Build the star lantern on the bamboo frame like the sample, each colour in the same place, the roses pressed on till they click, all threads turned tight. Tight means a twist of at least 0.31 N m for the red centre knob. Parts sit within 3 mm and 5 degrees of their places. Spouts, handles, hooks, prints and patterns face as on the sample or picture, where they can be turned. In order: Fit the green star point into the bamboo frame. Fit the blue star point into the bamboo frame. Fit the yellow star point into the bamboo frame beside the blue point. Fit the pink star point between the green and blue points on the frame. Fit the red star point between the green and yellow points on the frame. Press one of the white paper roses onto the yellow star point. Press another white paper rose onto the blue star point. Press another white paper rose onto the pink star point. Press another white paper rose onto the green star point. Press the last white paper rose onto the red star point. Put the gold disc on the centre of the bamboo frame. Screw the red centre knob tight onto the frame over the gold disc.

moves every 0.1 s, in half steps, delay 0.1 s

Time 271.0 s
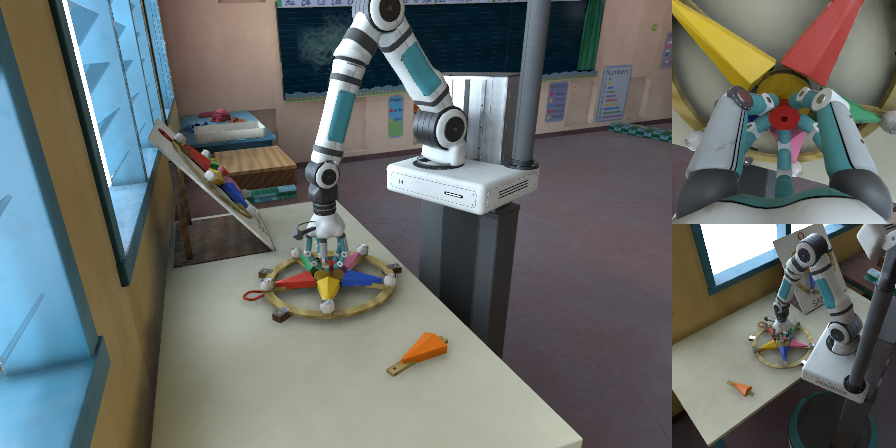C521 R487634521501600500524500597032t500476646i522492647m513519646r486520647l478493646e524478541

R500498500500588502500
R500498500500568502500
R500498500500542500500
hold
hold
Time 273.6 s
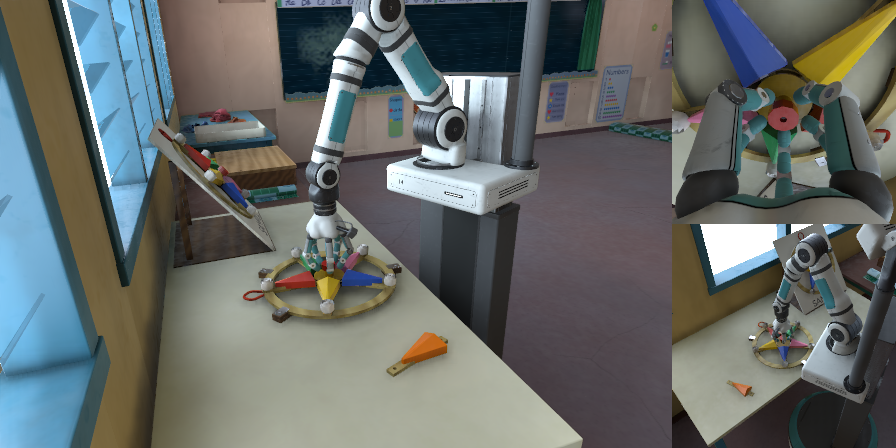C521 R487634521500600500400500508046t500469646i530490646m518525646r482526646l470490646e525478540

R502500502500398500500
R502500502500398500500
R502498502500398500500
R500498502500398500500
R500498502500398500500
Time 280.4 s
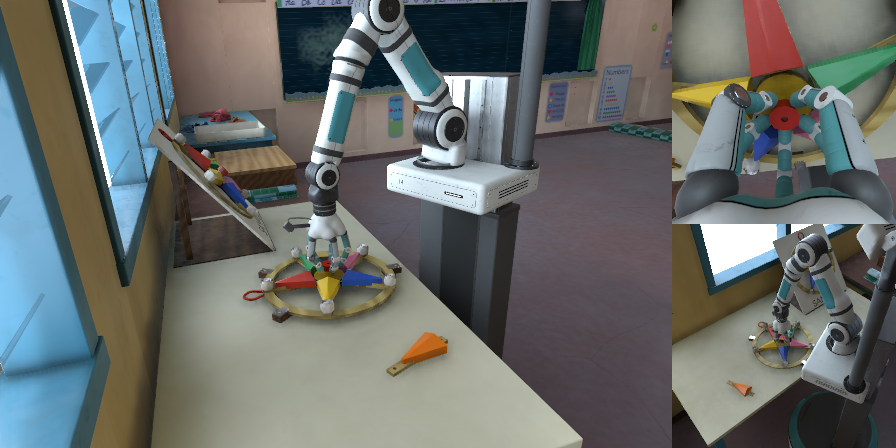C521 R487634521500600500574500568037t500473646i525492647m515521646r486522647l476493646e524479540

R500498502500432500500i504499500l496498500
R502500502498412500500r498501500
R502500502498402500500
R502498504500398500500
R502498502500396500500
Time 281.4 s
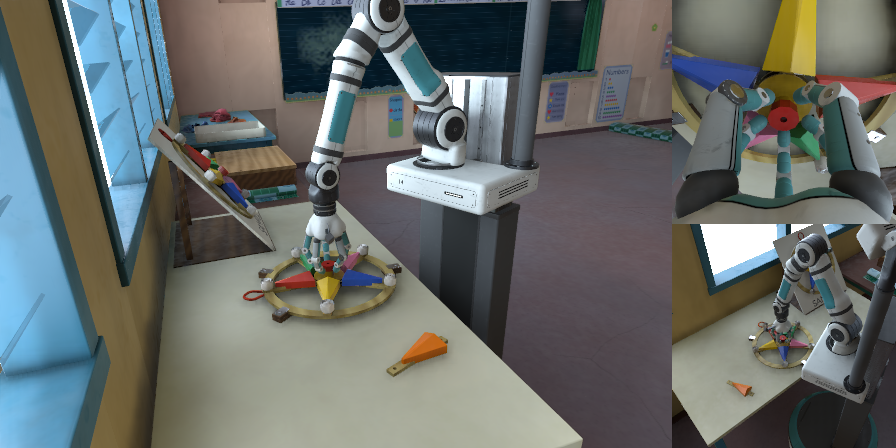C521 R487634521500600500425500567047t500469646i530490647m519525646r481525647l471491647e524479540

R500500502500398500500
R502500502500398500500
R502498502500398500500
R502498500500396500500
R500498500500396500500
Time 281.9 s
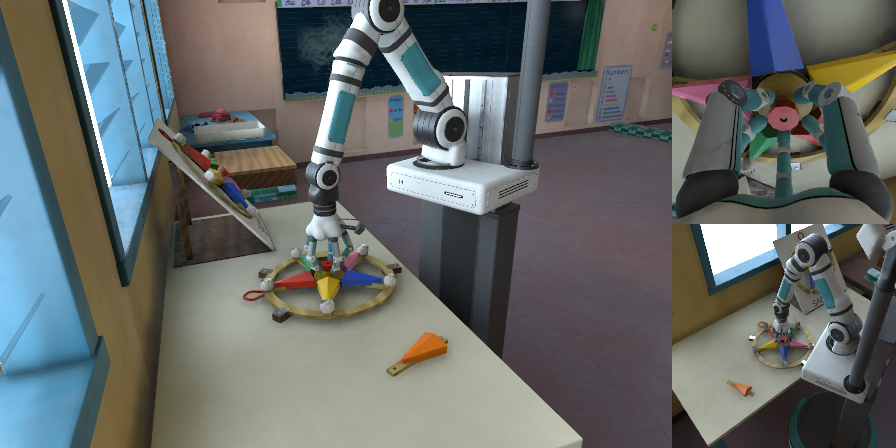C521 R487634521500600500403500475047t500469646i530490647m519525646r481525647l471491647e524479540

R500498502500398500500
R502498502500398500500
R502500502500398500500
R502500502500398500500
R500498502500398500500
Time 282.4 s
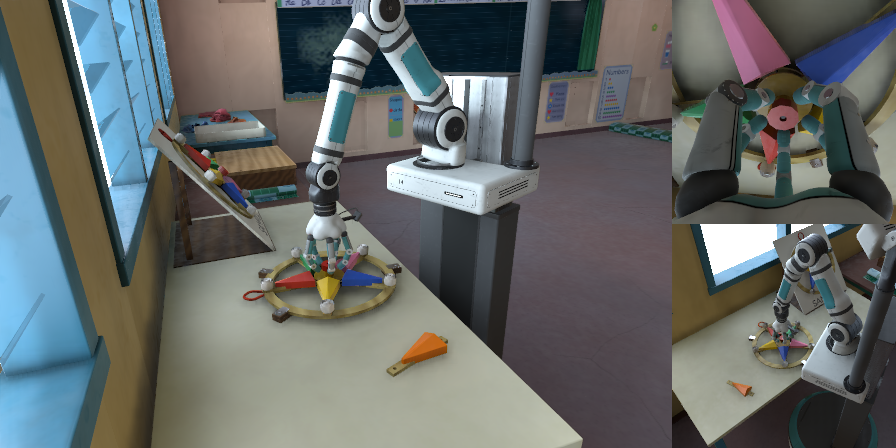C521 R487634521500600500468500405047t500469646i530490647m519525646r481525647l471491647e524479540

R500498502500398500500
R502498502500398500500
R502498502500398500500
R500498502500398500500
R500498502500398500500
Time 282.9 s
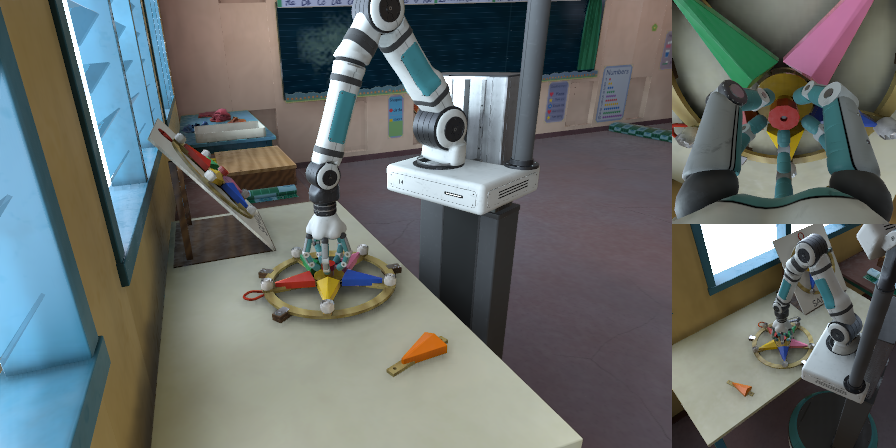C521 R487634521500600500561500421047t500469646i530490647m519525646r481525647l471491647e524479540

R502498502500398500500
R502498502498396500500
R502500502498406500500
R502500502500426500500
R502498502500450500500
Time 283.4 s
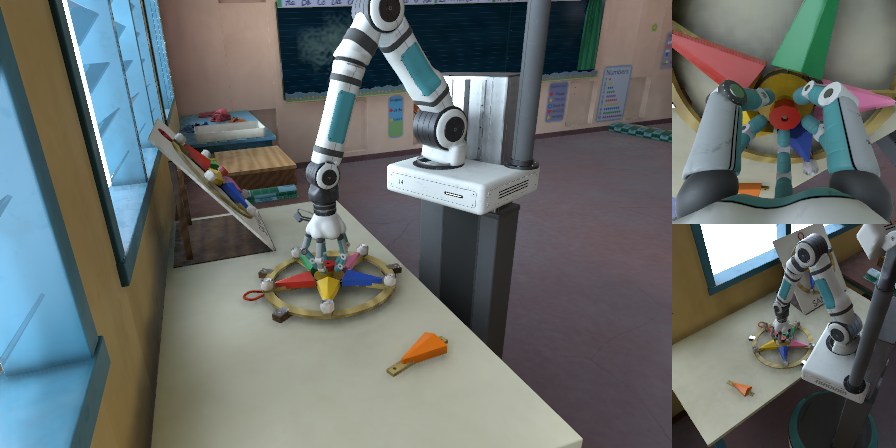C521 R487634521500600500600500505047t500469646i530490647m519525646r481525647l471491647e524479540

R500498502500478500500
hold
R502498502500500500500
hold
Rt500502501i497501500m499498501r502497500l503501500
R500500502500504500500t500504501i495502500m498497501r503496500l505502500
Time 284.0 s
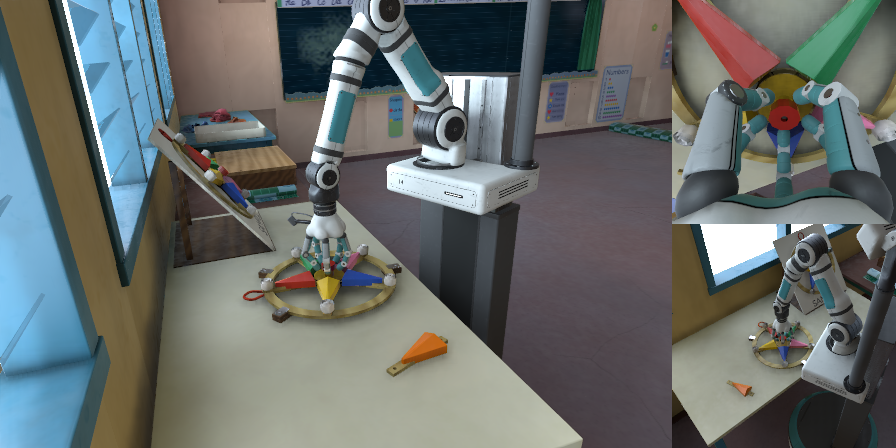C521 R487634521500600500596500527047t500469646i530490647m519525646r481525647l471491647e524479540

R500500502500506500500t500504500m497497500r503496500
R502498500500506500500t500506500i495502500m496496500r504495500l505502500
R502498500500516500500t500506500i495502500m496495500r504495500l505501500
R500498502500536500500t500505500i495502500r504495500l505501500
R500498502500560500500t500501499i500500499m500500499r502497499l503501499
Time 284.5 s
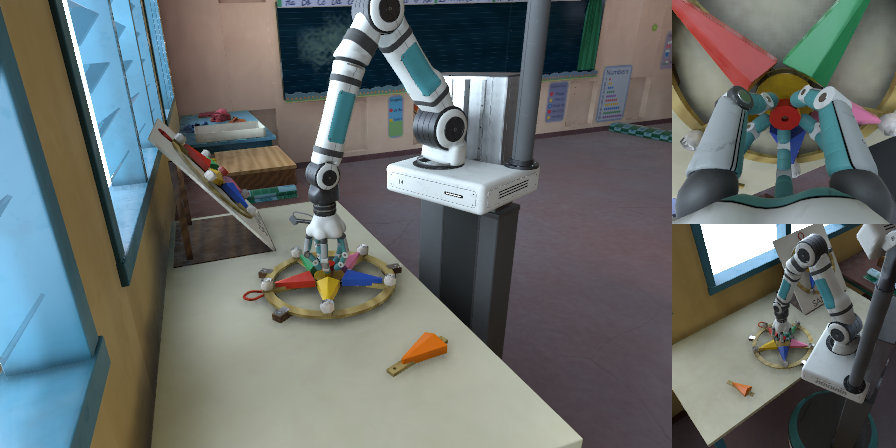C521 R487634521500600500599500516034t500476647i524492647m516521648r486520647l477493647e524479540

R502500502500582500500t500505497i493502496m495494496r504494496l506502496
R502500502500596500500t500509495i488504493m492489493r507489493l512504493
R502498502500602500500t500512495i483506492m489486492r509487492l515505492
R502498502500604502500
R502498502500604502500t500512495
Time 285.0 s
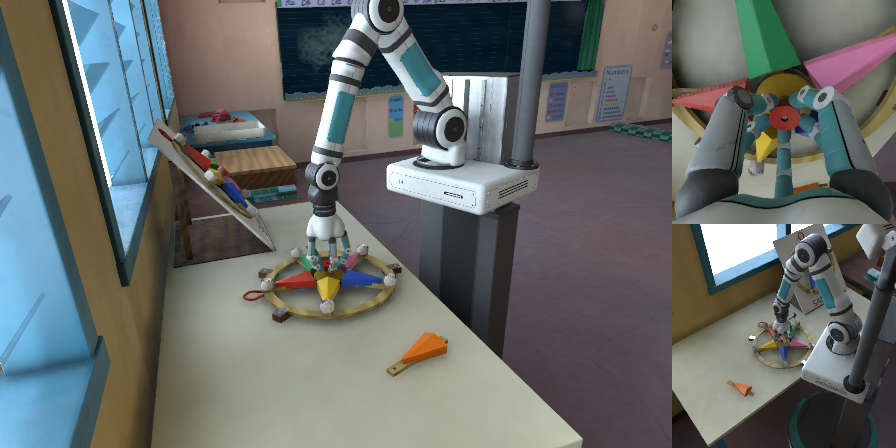C521 R487634521500600500577500437031t500477647i523492646m515520646r487518646l478493646e524479540

R502498502500602500500i485506493
R502498502500602500500m491487493
R502498500500604500500
R502498500498602500500
R502498500498602500500
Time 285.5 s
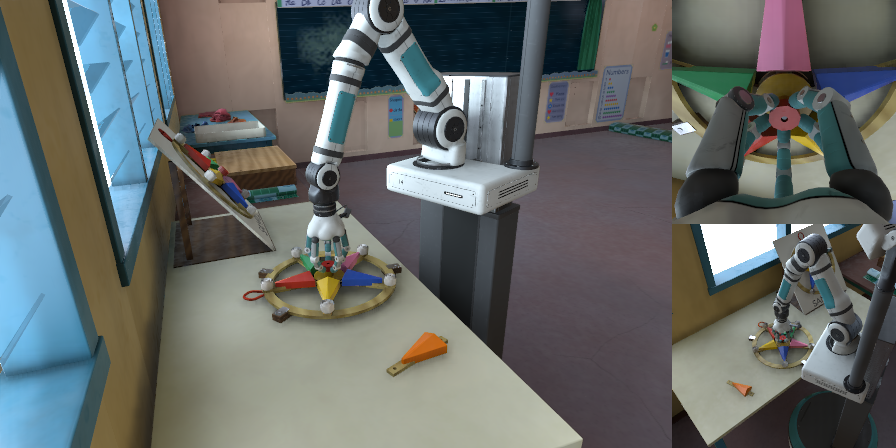C521 R487634521500600500490500401031t500477647i523492647m514520646r487518646l478493646e524479540

R502498500500604500500
R502498500500604500500
R502498500500602500500
R502498500500602500500
R502498498500602500500
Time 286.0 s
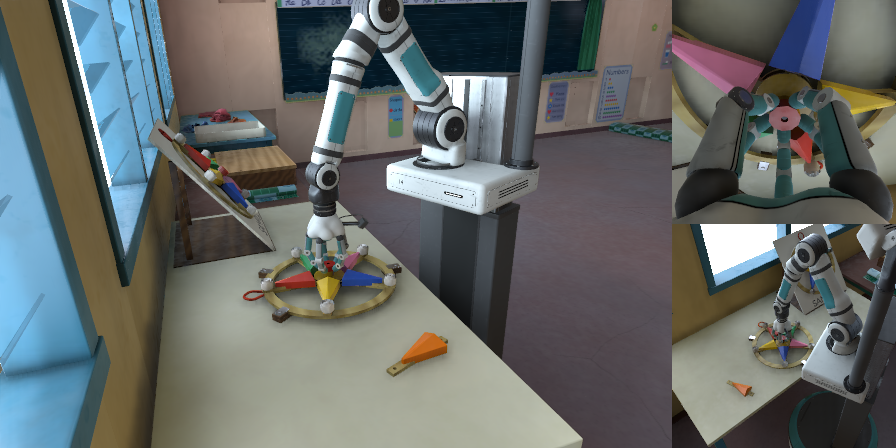C521 R487634521500600500411500454031t500477647i523492647m514520646r487518647l478493646e524479540

R500498498500604500500
R500498500500604502500
R500498500500602502500
R500498498500602500500
R500498500500604500500
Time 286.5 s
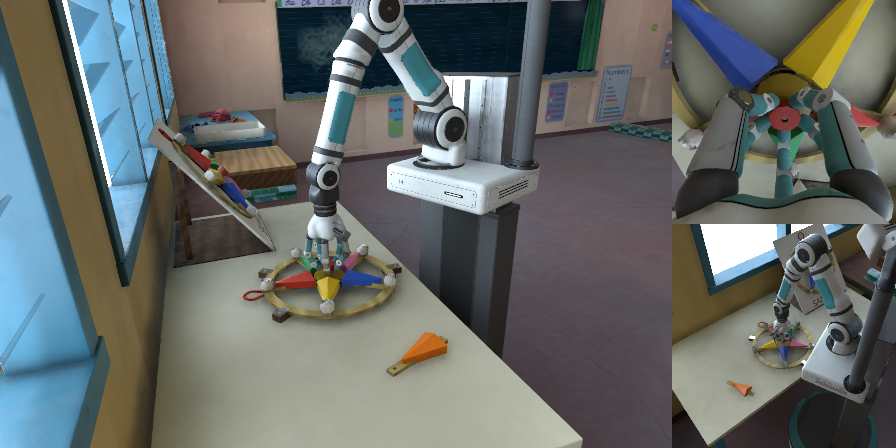C521 R487634521500600500412500548031t500477647i522493647m514521646r486518647l478493646e524479540

R500498500500604502500
R500498500500602502500
R500498500500602500500
R498498500498602500500
R498498500500602500500m492486493r509486492
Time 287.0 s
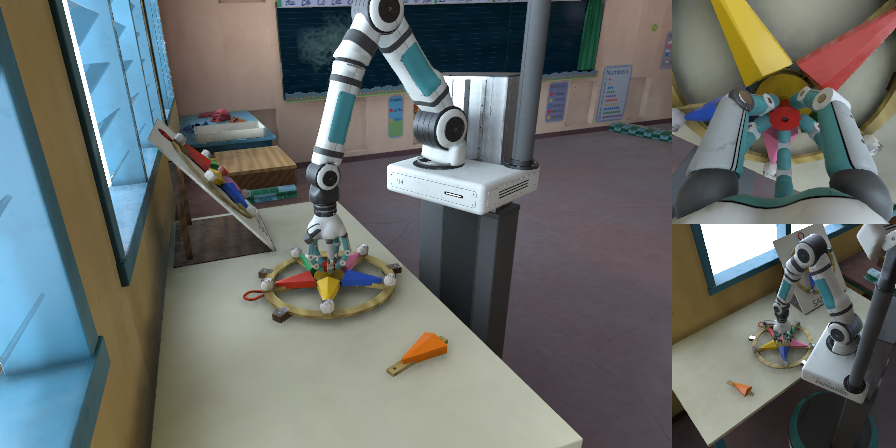C521 R487634521500600500502500600031t500477647i523493647m514521647r487519647l478493646e524479540

R500498502500604500500
R500498502500598502500
R500498502500580500500
R500498502500558500500
R500498502500532500500t500510495i488505494m493488494r508488493l512504494
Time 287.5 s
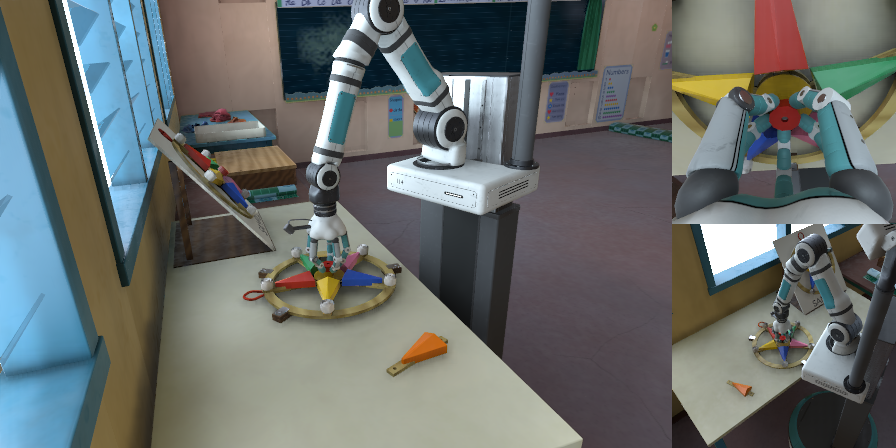C521 R487634521500600500571500570031t500477647i523493647m515521647r487519647l478493646e524479540

Rt500509496i489504495m494489495r507490494l510503495
Rt500508496i490504495m495489495l510503496
Ri489504495m494489495l510503495
Rt500507497i492503496m495491496r505492496l508503497
R500498502500498500500t500502499i497501499m499498499r502498499l502501499
R500498502500496500500t500499500i501500500m500501500r500501500l499500500
R500500502500494500500
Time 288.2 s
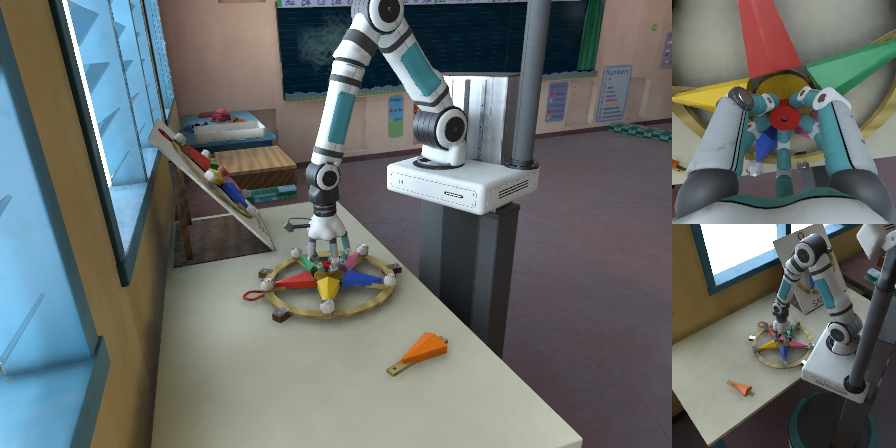C521 R487634521500600500577500564032t500477647i523493647m515521647r486519647l478493647e524479540

Rt500499500m501500500r500501500
R502500502498496500500t500499500i501499500m501500500r500501500l499500500
R502500502498490500500t500496500i503498500m503502500r498503500l497499500
R500498502500472500500t500494499i507497499m505505499r496505499l493498499
R500498502500448500500t500495500i505498500m503504500
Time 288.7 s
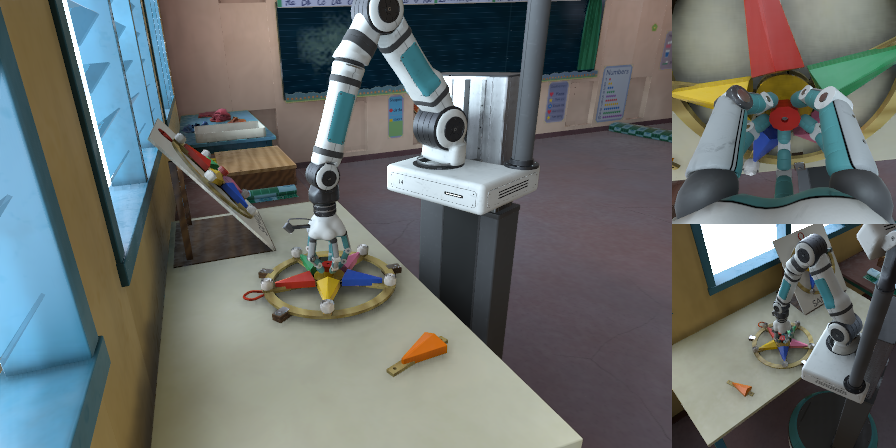C521 R487635521500600500573500569037t500474647i525492647m516523647r485521647l476492647e524479540

R502498502500422500500i503499500m501502500l496499500
R502500502500404500500m499499500r499501500
R502498502500398500500
R502498502498396500500
R502498502498396500500
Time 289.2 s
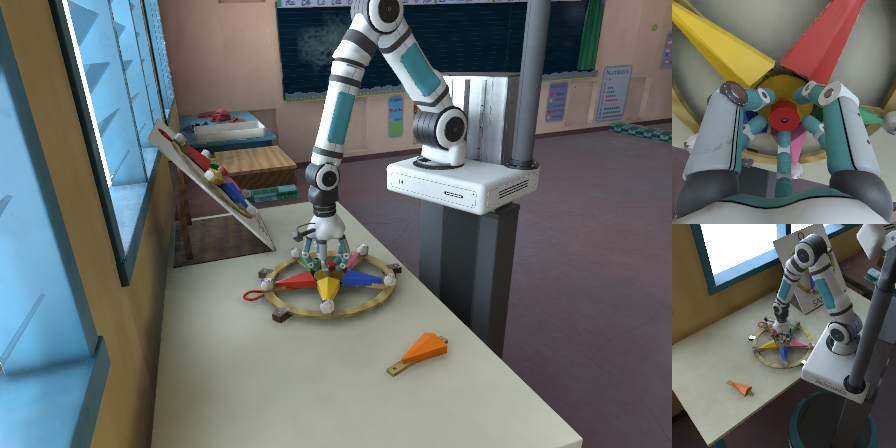C521 R487635521500600501505499600046t500469647i530490647m518526647r482525646l470491646e524479540

R500498502500398500500
R500498502500396500500
R502500502500396500500
R502500502500396500500
R500498502498396500500
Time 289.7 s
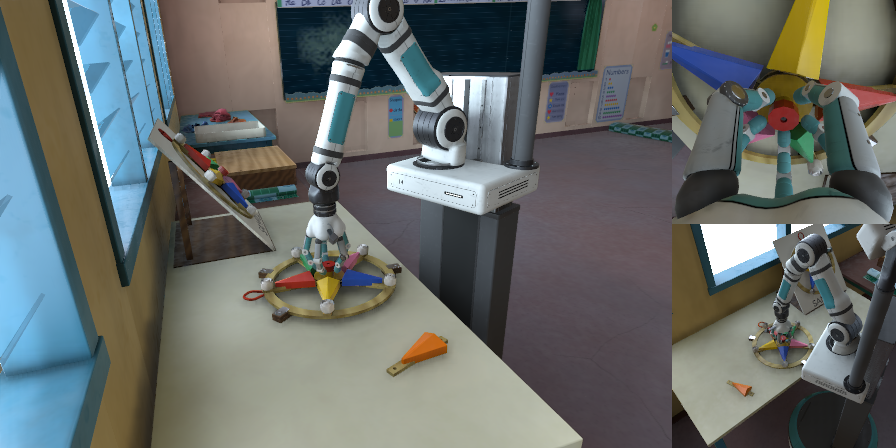C521 R487635521500600500414500550046t500469647i530490647m518525647r482525646l470491646e524479540

R500498502498396500500
R502498502500396500500
R502498502500396500500
R500498500500396500500
R500498502500398500500
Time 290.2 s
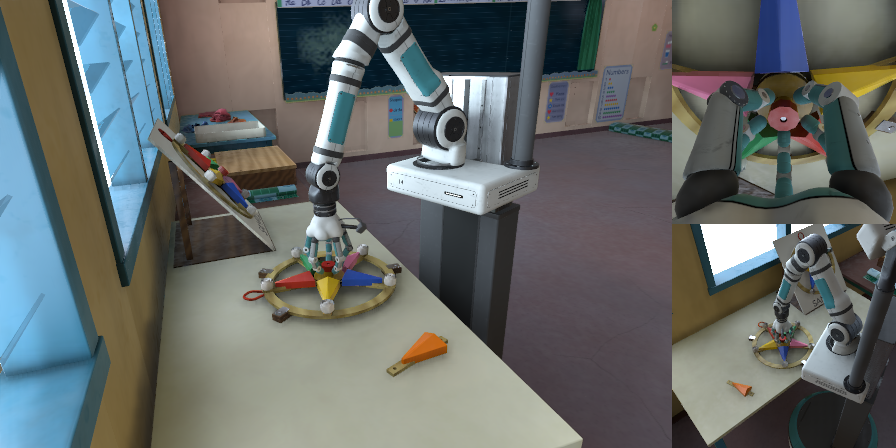C521 R487634521500600500407500463046t500469647i530490647m518525647r482525646l470491646e524479540

R502500502500398500500
R502500502500396500500
R502498502500396500500
R500498502500396500500
R502498502500396500500
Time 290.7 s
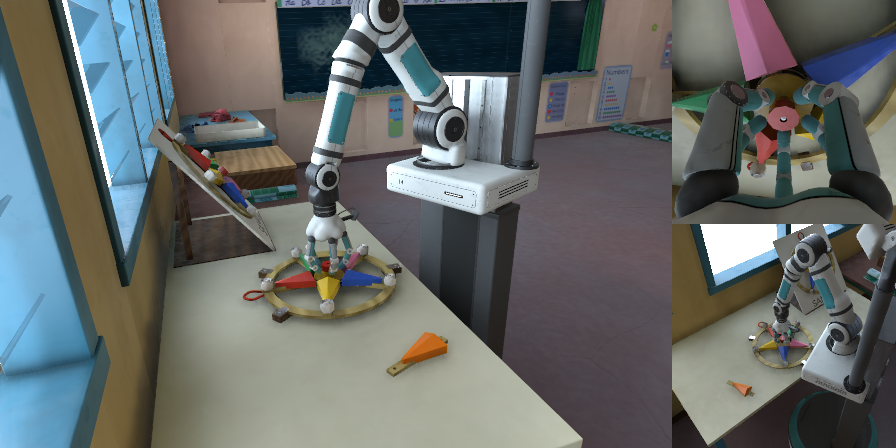C521 R487634521500600500490500400046t500469647i530490647m518525647r482525646l470491646e524479540

R502498502498396500500
R500498500498396500500
R500498502500396500500
R502498502500396500500
R502498502500398500500
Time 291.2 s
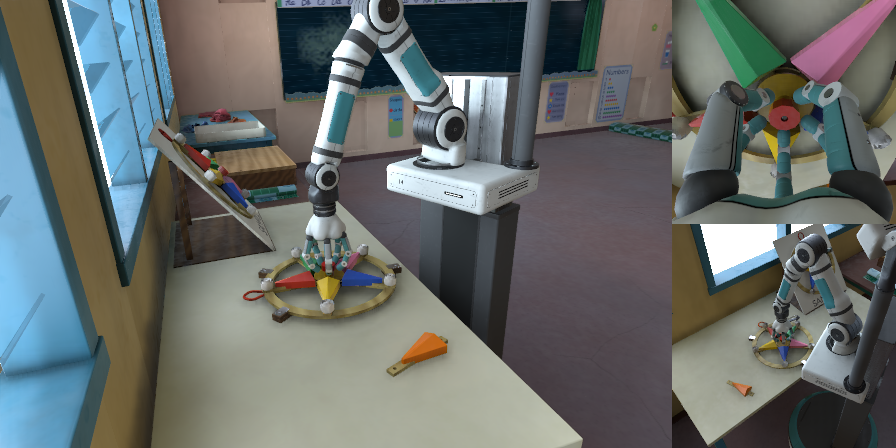C521 R487634521500600500572500431046t500469647i530490647m518525647r482525646l470491646e524479540

R502500502500414502500
R502500502500436502500
R502498502500464500500
hold
R500498502
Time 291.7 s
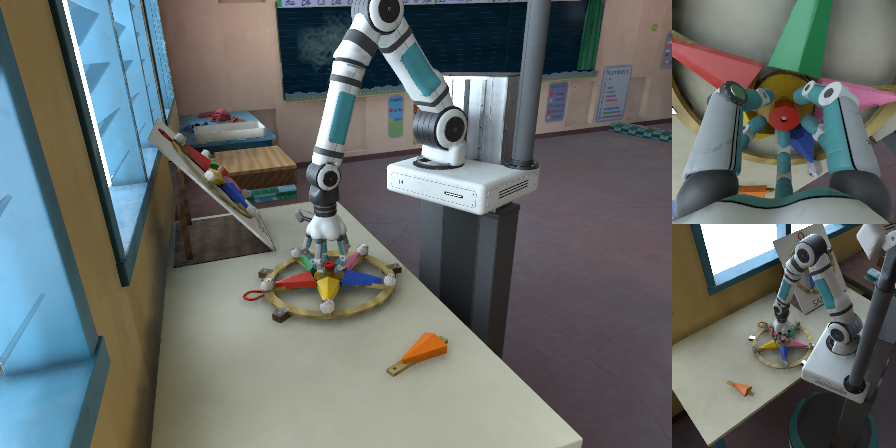C521 R487635521500600500600500493046t500469647i530490647m518525647r482525646l470491646e524479540

hold
Rt500502500i499501500m499499500l501500500
R502498502500504500500t500506500i495502500m497496500r503496500l504501500
R502498502500506500500m497496500l505501500
R500500502498506500500t500506500i495501500m497496500
R500500502498508500500t500506500i495501500m497495500r503496500l505501500
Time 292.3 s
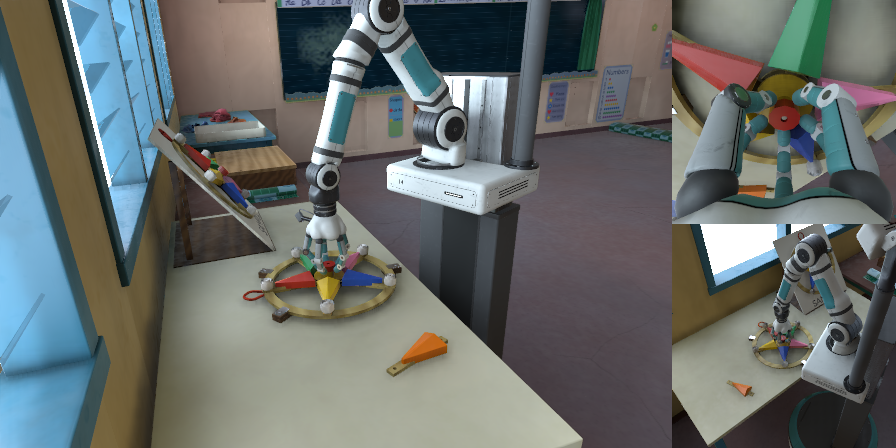C521 R487634521500600500600500491039t500474647i527492647m516523647r483523647l473491647e524479540

R502498502500524500500t500501500i495502500m500499500r503496500l505501500
R502498500500544500500i495502500l505502500
R502500500500570500500i499500499r500500499l505502500
R502500502500590500500t500506497i495502497m496495497r502497498l503501498
R502500502500600500500t500510496i489504495m492490495r505492496l508503496
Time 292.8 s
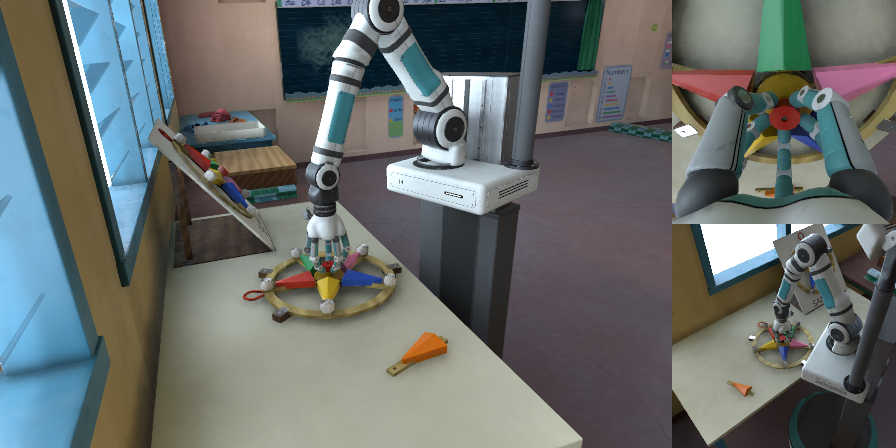C521 R487634521500600500591500458035t500475648i524492648m516521647r486520647l478493647e524479540

R502500502500604500500t500514494i483507491m489486492r508487493l513504492
R502498502500604500500t500514494r508487493l514504492
R502498500500602500500
R502498500500602500500m491486493
R502498500500602500500t500513494r509488493
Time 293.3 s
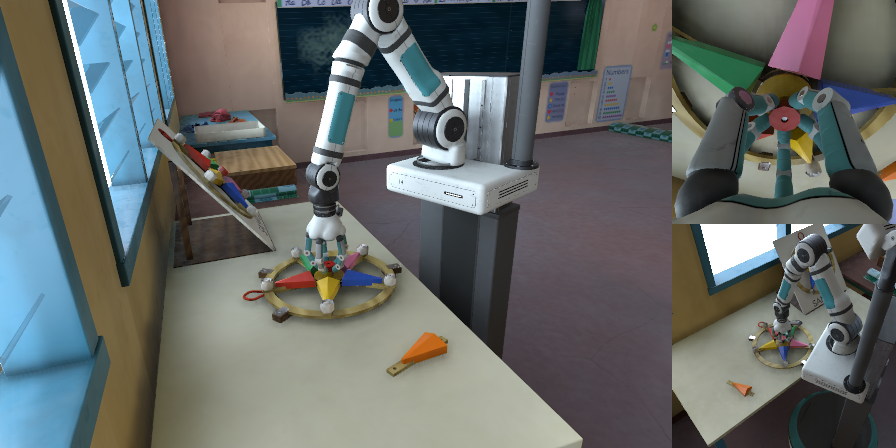C521 R487635521500600500516500401031t500477647i522492647m514520646r486519646l479492646e524479540

R502498500500602500500
R502498500500604500500
R502498500500604500500
R500498500500600500500m493485493l514505493
R500498500500584500500
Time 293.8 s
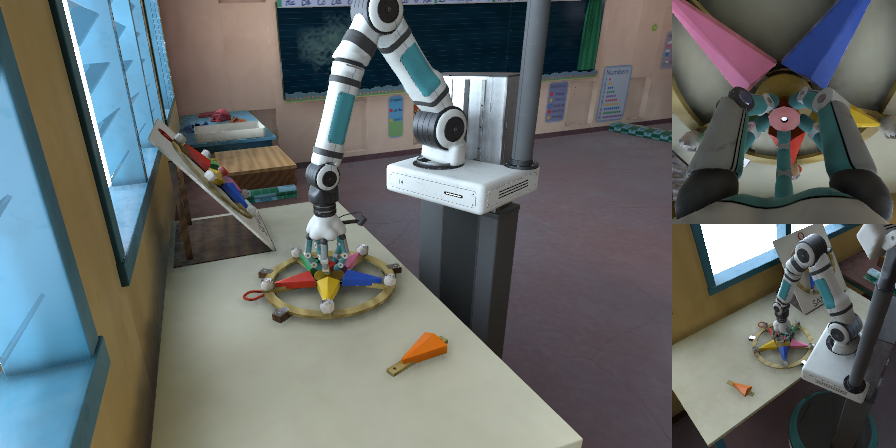C521 R487635521500600500426501433031t500477647i522493647m514520647r486519646l479492646e524479540

R500498500500562502500
R500498498498534502500
hold
R500498498500502500500
hold
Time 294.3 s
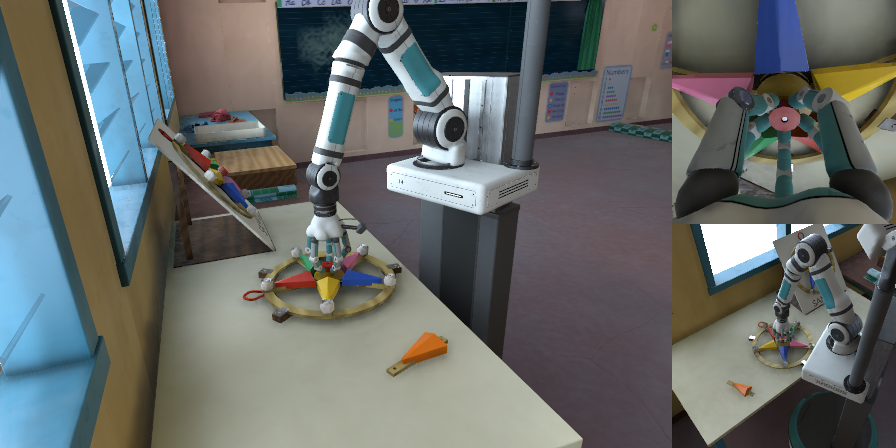C521 R487635521500600500403500475032t500477647i522492647m514520647r487519646l479493646e524479540

hold
R500498498500522500500
R500498498500548500500
R500498498500572500500
R500498498500592500500
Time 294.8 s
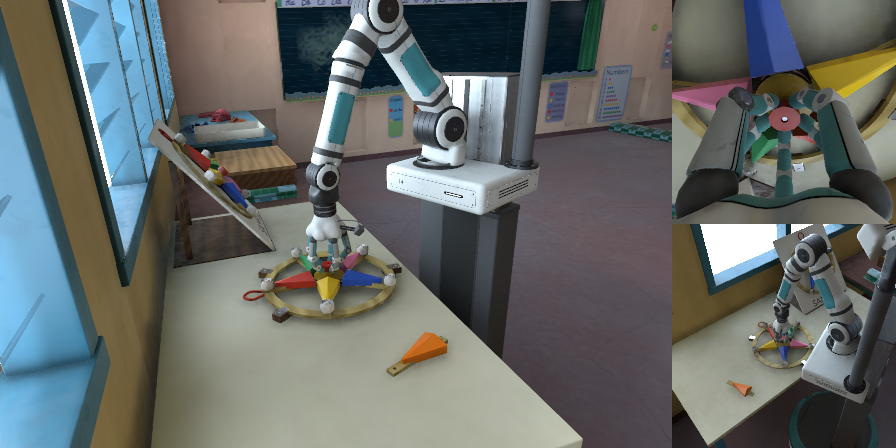C521 R487635521500600500400500493032t500477647i522492647m514520647r487519646l478493646e524479540

R500498498500602502500m492485492r507487493l514503493
R498498498500606502500
R498498498500606500500i485508492m490486492r505485493l514500493
R498498500498604500500
R500496500500604502500i488514492m486491493r500481493l516494493
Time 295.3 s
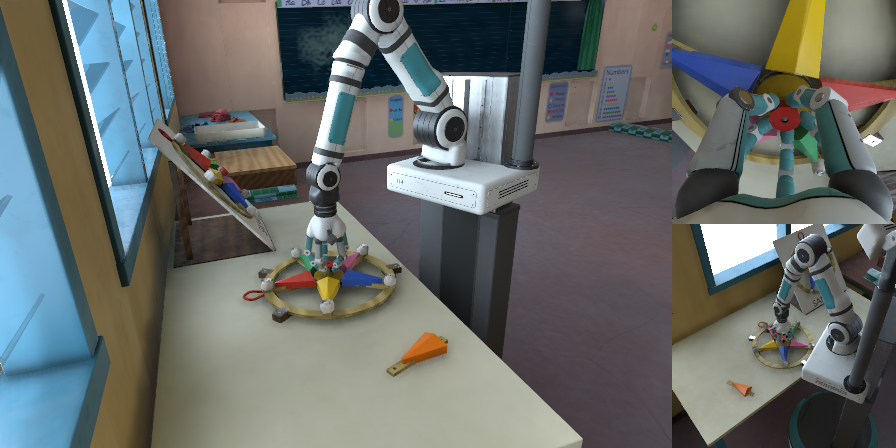C521 R487635521500600501436500577031t500477647i520488646m518516646r491522646l478498646e524479540

R500496500500602502500i490517492m484493493r498480493l517491493
R500496500500586500500i491520493m482495494r495479493l517489493
R500496502500564500500m482496494l518489493
R500496502500536502500m481497494
R500496502498516502500m480498493
